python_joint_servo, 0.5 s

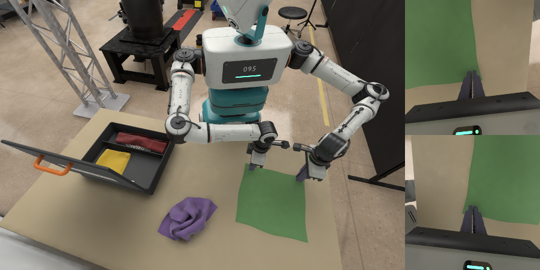R joints 80 11 -93 99 -101 86 20, 381 16 30, 0 0 -100, 93 -36 0, 4. L joints 74 45 -84 102 78 -87 -55, 455 211 29, 0 0 -100, -93 36 0, 5. Torso joints 395. Base. Camera 746 -231 780, -61 4 -79, 10 99 -2
right.servo_j([1.389, 0.195, -1.631, 1.723, -1.760, 1.506, 0.340])
right.gripper.move(0.004)
left.servo_j([1.297, 0.794, -1.473, 1.781, 1.361, -1.517, -0.959])
left.gripper.move(0.005)
torso.move(0.395)
base.move(0.000, 0.000, 0.000)

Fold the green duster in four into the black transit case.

right.servo_j([1.414, 0.252, -1.605, 1.558, -1.720, 1.499, 0.116])
right.gripper.move(0.029)
left.servo_j([1.335, 0.590, -1.451, 1.453, 1.380, -1.541, -1.089])
left.gripper.move(0.030)
